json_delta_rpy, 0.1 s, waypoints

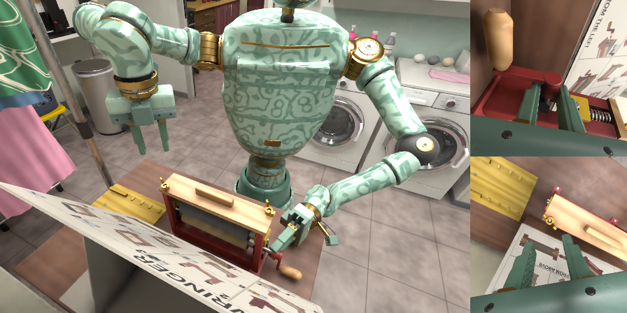R 490 -270 314, 0 0 -100, -35 94 0, 36. L 560 5 78, 77 -63 -4, 4 -1 100, 22. Base. Camera 868 -63 619, -77 -8 -64, -11 99 1

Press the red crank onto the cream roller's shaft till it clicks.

{"right": {"position": {"x": -0.7, "y": -1.6, "z": 0.1}, "rotation": {"roll": 0.1, "pitch": -0.1, "yaw": 0.0}}, "left": {"position": {"x": 0.7, "y": -0.4, "z": 0.4}, "grip": 0.00}, "base": {"forward": 0.0, "left": -0.2, "turn_left": 0.0}}
